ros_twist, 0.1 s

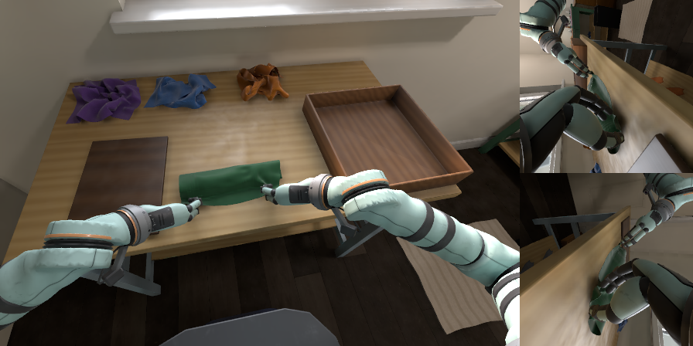R 437 -129 27, 64 0 -77, 3 100 2, 31, tips 12 18 104, 18 62 105, 3 61 105. L 429 92 26, 64 0 -77, -3 100 -3, 32, tips 13 -17 105, 18 -61 105, 3 -62 105. Base. Camera 199 -16 489, 53 -14 -84, -18 -98 5

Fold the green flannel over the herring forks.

right_twist: {linear: {x: 0.000, y: -0.015, z: 0.037}, angular: {x: 0.01, y: 0.50, z: 0.00}}
right_gripper: {position: 0.035}
right_thumb: {thumb_x: 0.000, thumb_y: 0.000, thumb_z: 0.000}
right_index: {index_x: 0.000, index_y: 0.013, index_z: 0.000}
right_middle: {middle_x: 0.000, middle_y: 0.000, middle_z: 0.000}
left_twist: {linear: {x: 0.002, y: 0.016, z: 0.038}, angular: {x: -0.03, y: 0.52, z: -0.04}}
left_gripper: {position: 0.035}
left_thumb: {thumb_x: 0.000, thumb_y: 0.000, thumb_z: 0.000}
left_index: {index_x: 0.000, index_y: 0.000, index_z: 0.000}
left_middle: {middle_x: 0.000, middle_y: 0.000, middle_z: 0.000}
cmd_vel: {linear: {x: 0.000, y: 0.000}, angular: {z: 0.00}}
